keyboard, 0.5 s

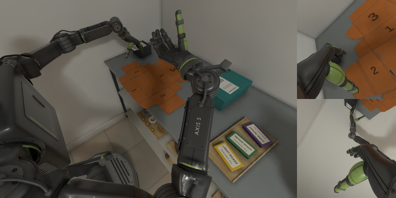R 50 173 447, -27 -76 59, -36 65 67, 96, tips 15 -12 123, 21 106 124, 4 106 125, -13 107 122, -28 104 102. L -133 502 848, -11 99 -8, -81 -14 -57, 96, tips 15 12 123, 21 -106 124, 4 -106 125, -13 -107 122, -28 -104 102. Base. Camera 1428, -5 75 65, 100 7 0

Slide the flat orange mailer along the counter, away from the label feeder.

R> d106 f6 w44 k3 q2 j75
